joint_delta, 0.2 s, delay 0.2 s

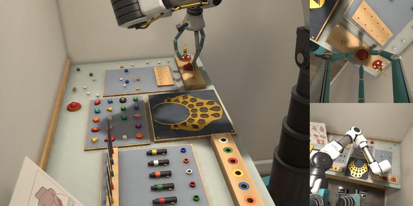R joints -46 64 -108 131 127 81 115, -414 -260 72, -17 0 -99, -99 2 17, 60, tips 0 -32 200, 33 19 200, -33 19 200. Torso joints 432. Base. Camera 787 -716 658, -83 21 -53, 27 96 -4

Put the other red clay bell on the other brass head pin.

R498513494507490501491503t500495500i500500500m500500500 B500500500
